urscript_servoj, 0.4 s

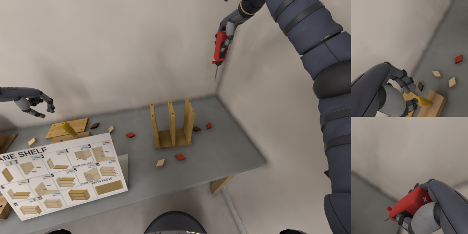R joints 101 28 -65 59 73 -84 15, 702 -198 483, 0 0 -100, 97 25 0, 34, tips 25 29 122, 23 79 125, 4 78 125, -12 65 120, -27 73 109. L joints 97 91 -88 93 101 -63 -18, 486 519 315, 0 0 -100, -95 31 0, 16, tips 15 -32 124, 24 -62 125, 6 -62 125, -10 -41 66, -21 -39 60. Torso joints 779. Base. Head 0 47. Camera 130 0 670, 68 0 -73, 0 -100 0
servoj([1.7599, 0.4848, -1.1420, 1.0309, 1.2676, -1.4730, 0.2611]) # right
rq_move(164) # right
set_thumb([0.025, 0.029, 0.122]) # right
set_index([0.023, 0.079, 0.125]) # right
set_middle([0.004, 0.078, 0.125]) # right
set_ring([-0.012, 0.065, 0.120]) # right
set_little([-0.027, 0.073, 0.109]) # right
servoj([1.6894, 1.5893, -1.5313, 1.6220, 1.7610, -1.1054, -0.3138]) # left
rq_move(213) # left
set_thumb([0.015, -0.032, 0.124]) # left
set_index([0.024, -0.062, 0.125]) # left
set_middle([0.006, -0.062, 0.125]) # left
set_ring([-0.010, -0.041, 0.066]) # left
set_little([-0.021, -0.039, 0.060]) # left
set_torso([0.779])
set_base([0.000, 0.000, 0.0000])
set_head([-0.0004, 0.8211])

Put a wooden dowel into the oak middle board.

servoj([1.7614, 0.4853, -1.1417, 1.0332, 1.2673, -1.4743, 0.2627]) # right
rq_move(204) # right
set_thumb([0.026, 0.075, 0.094]) # right
set_index([0.020, 0.042, 0.114]) # right
set_middle([0.005, 0.066, 0.122]) # right
servoj([1.6415, 1.6381, -1.5187, 1.3665, 1.8932, -1.1465, -0.6159]) # left
rq_move(214) # left
set_thumb([0.015, -0.031, 0.124]) # left
set_middle([0.006, -0.063, 0.125]) # left
set_little([-0.021, -0.039, 0.059]) # left
set_base([0.000, 0.000, -0.0002])
